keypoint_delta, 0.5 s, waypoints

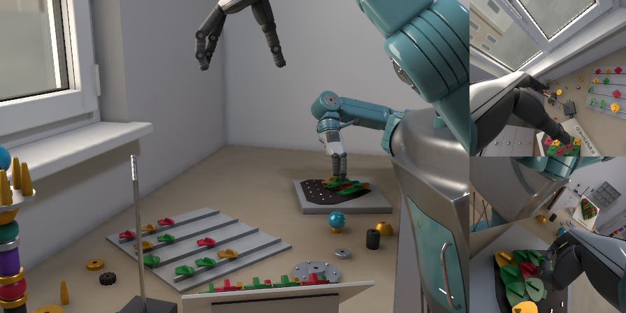R 282 405 1250, 10 99 -6, -10 -5 -99, 0, tips 18 36 106, 20 52 108, 6 44 63. L 11 49 761, 0 100 0, 100 0 6, 96, tips 15 12 123, 21 -106 124, 4 -106 125. Base. Camera 464, 0 26 97, 100 1 0

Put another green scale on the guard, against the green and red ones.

R504510502489502495490501496t500506497i500494497m500500500 L500500500 B500500500
